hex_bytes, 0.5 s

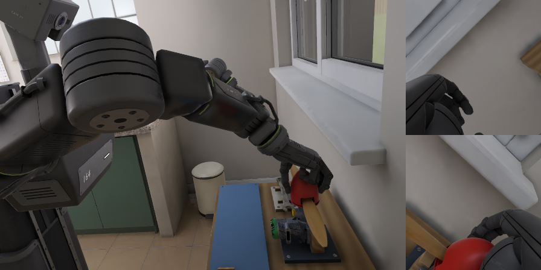R 166 311 505, 4 100 2, 99 -4 -16, 49, tips 12 7 104, 21 68 105, 5 68 105, -9 36 47, -18 35 42. L 121 271 948, 0 100 0, -99 0 13, 15, tips 14 -20 90, 14 -58 91, 5 -37 62, -8 -34 55, -18 -33 50. Base. Camera 448, -5 31 95, 99 15 0

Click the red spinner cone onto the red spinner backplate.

7FB7F788880080080096881E8D07B97F078C7E08047877D18008008007FC80080E800800800800800800CFE800800800800800800800800800800800800800800800800800800
